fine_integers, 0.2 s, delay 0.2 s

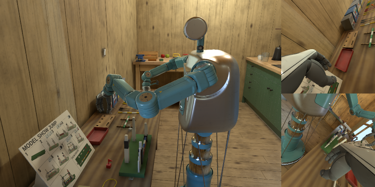R 370 -259 164, 0 0 -100, -4 100 0, 33, tips 15 23 124, 21 70 125, 4 71 125. L 580 120 262, -1 0 -100, -87 50 1, 33, tips 15 -23 125, 21 -71 126, 4 -70 126. Base. Camera 209 1237 725, 14 -94 -30, -99 -14 -1
37000,-25923,16411,-589,31394,-43,3279,1488,2267,12421,2101,7036,12542,404,7057,12531,58030,12024,26152,15764,-27143,-88,3303,1518,-2252,12454,2129,-7061,12599,385,-7048,12559,0,0,0

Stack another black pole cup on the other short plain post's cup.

37009,-25930,16382,-587,31397,-39,3277,1497,2278,12422,2098,7042,12540,407,7064,12528,58052,12043,26151,15770,-27142,-93,3295,1525,-2203,12454,2126,-7055,12601,387,-7054,12555,91,-10336,20
